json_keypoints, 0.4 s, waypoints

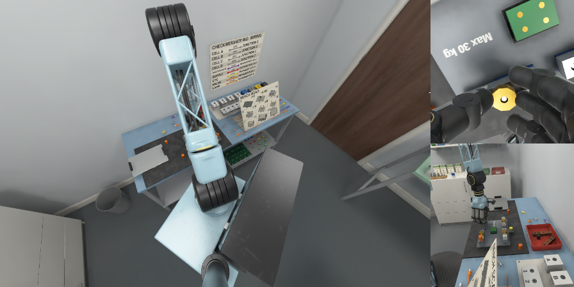R 398 -334 83, 0 0 -100, -82 -57 0, 23, tips 0 -22 175, 30 15 176, 0 24 179, -30 17 177. Base. Camera -24 141 968, 28 -50 -82, -87 -49 0
{"arm": {"points": [398.3, -334.0, 203.1, 415.6, -321.5, 83.1, 380.4, -345.9, 83.2], "thumb": [0.0, -21.8, 174.8], "index": [30.3, 14.9, 176.3], "middle": [0.0, 24.3, 179.1], "ring": [-30.3, 16.7, 176.7]}, "base": [0.0, 0.0, 0.000]}

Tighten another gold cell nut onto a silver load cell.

{"arm": {"points": [397.9, -335.6, 203.1, 411.3, -340.3, 83.1, 384.7, -331.6, 83.0], "thumb": [0.0, -15.9, 172.8], "index": [30.3, 14.6, 176.2], "middle": [0.0, 15.7, 176.6], "ring": [-30.3, 17.3, 176.0]}, "base": [0.0, -0.1, 0.000]}
